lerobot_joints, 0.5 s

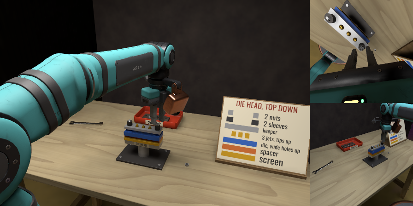R joints 33 -13 105 1 89 115, 444 -245 170, 0 2 -100, 54 -84 -2, 26. Base. Camera -254 -149 519, 92 -11 -38, -12 -99 0
{"j1.pos": 33.0, "j2.pos": -13.3, "j3.pos": 105.4, "j4.pos": 0.8, "j5.pos": 88.6, "j6.pos": 114.6, "grip.pos": 24, "forward.pos": 0.0, "left.pos": 0.0, "turn_left.pos": 0.0}

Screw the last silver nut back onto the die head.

{"j1.pos": 38.0, "j2.pos": -12.5, "j3.pos": 104.5, "j4.pos": -0.1, "j5.pos": 89.1, "j6.pos": 60.1, "grip.pos": 24, "forward.pos": 0.2, "left.pos": 0.0, "turn_left.pos": 0.0}
